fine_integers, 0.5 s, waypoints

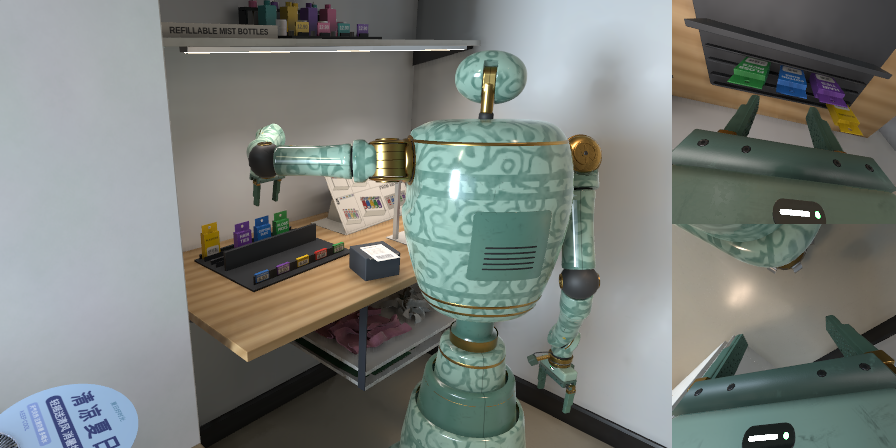R 87 -311 468, 0 0 -100, 98 18 0, 110. L 468 559 1003, 12 11 -99, -65 76 0, 66. Base. Camera -1205 494 1500, 94 -9 -33, -10 -100 1
8718,-31092,46763,-20092,-24124,-20,11000,46779,55852,100300,-10334,28059,872,6635,0,0,0

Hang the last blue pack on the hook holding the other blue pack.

8731,-31112,46744,-20090,-24122,-22,11000,46609,57490,97423,-10333,28002,945,6635,0,3,0
